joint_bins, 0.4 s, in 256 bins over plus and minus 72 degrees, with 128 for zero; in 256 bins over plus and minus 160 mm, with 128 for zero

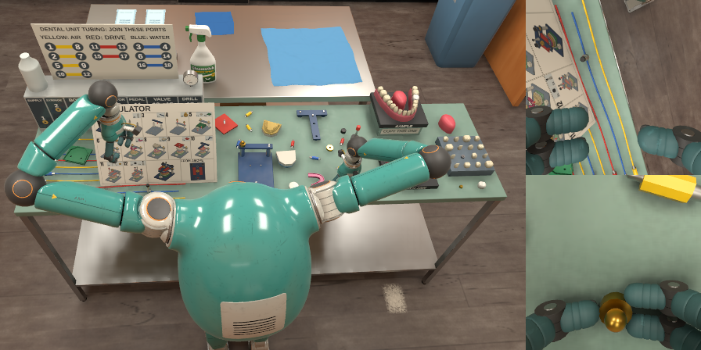R joints 54 113 -70 131 -91 54 -68, 281 -425 -1, 0 1 -100, 24 -97 -1, 16, tips 0 -18 130, 12 15 131, -12 16 131. L joints 117 106 -64 124 -53 108 -152, 289 331 310, 0 0 -100, -91 41 0, 32, tips 0 25 129, 12 -24 130, -12 -24 130. Torso joints 462. Base. Camera -618 119 1387, 57 -15 -81, -17 -98 6

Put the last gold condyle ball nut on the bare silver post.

130 130 130 129 131 130 127 0 128 132 124 128 124 125 128 124 125 128 128 128 128 128 128 128 64 128 128 128 128 128 128 128 128 128 128 128 128 128
